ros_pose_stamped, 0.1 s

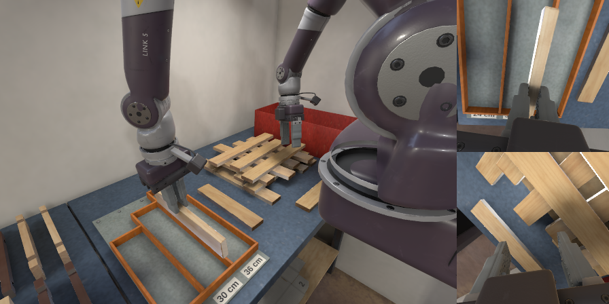R 390 -201 137, -23 15 -96, 83 -49 -27, 63. L 394 246 137, 1 -14 -99, 0 -99 14, 13. Base. Camera 31 448 456, 64 -63 -44, -71 -71 -2
right_pose: {position: {x: 0.3900, y: -0.2014, z: 0.1367}, orientation: {x: -0.860, y: -0.491, z: 0.064, w: 0.121}}
right_gripper: {position: 0.0633}
left_pose: {position: {x: 0.3941, y: 0.2460, z: 0.1375}, orientation: {x: 0.998, y: 0.003, z: 0.005, w: 0.070}}
left_gripper: {position: 0.0133}
base: {forward: 0.0000, left: 0.0000, turn_left: 0.000}

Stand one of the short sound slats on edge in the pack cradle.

right_pose: {position: {x: 0.4129, y: -0.2180, z: 0.1303}, orientation: {x: -0.806, y: -0.586, z: 0.044, w: 0.067}}
left_pose: {position: {x: 0.4031, y: 0.2956, z: 0.1236}, orientation: {x: 1.000, y: 0.002, z: 0.004, w: 0.012}}
left_gripper: {position: 0.0000}
